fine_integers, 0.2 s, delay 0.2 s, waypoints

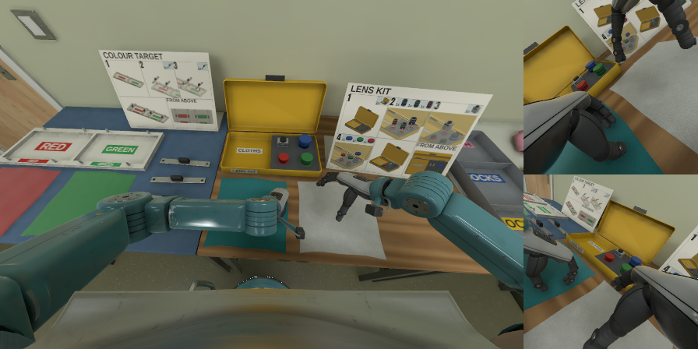R 378 -204 84, -9 32 -94, 97 25 -1, 96, tips 15 -12 123, 21 106 124, 4 106 125. L 368 -63 18, -3 -12 -99, -96 27 0, 37, tips 15 -21 124, 21 -73 125, 4 -73 125. Base. Head 0 55. Camera 139 0 556, 57 0 -82, 0 -100 0
37820,-20422,8415,-17500,-22494,-2928,9600,1492,-1205,12305,2142,10594,12388,416,10616,12524,36835,-6347,1798,18423,-24237,1167,3666,1464,-2087,12408,2104,-7252,12494,421,-7255,12519,0,0,0,-12,9596

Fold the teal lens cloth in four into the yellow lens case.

37818,-20424,8414,-17544,-22508,-2903,9600,1504,-1165,12325,2132,10632,12466,420,10587,12510,36763,-6375,1255,18389,-24259,1207,3464,1564,-2288,12406,2104,-7152,12494,420,-7113,12558,0,-26,3,5,9596
